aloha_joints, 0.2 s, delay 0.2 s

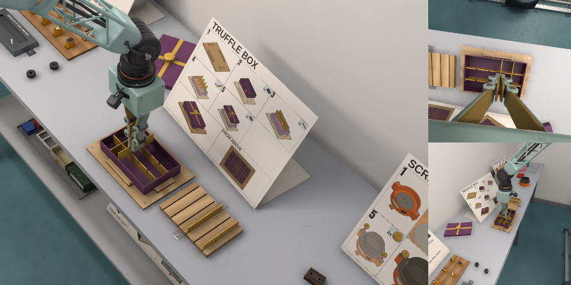R joints 10 50 87 0 44 -9, 895 -154 73, -1 0 -100, 1 100 0, 1. Torso joints 167. Camera 188 -1094 1491, 47 44 -77, 75 -66 8
[0.174, 0.880, 1.512, -0.007, 0.764, -0.161, 0.00, 0.167]

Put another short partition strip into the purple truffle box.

[0.174, 0.890, 1.516, -0.007, 0.748, -0.161, 0.00, 0.167]
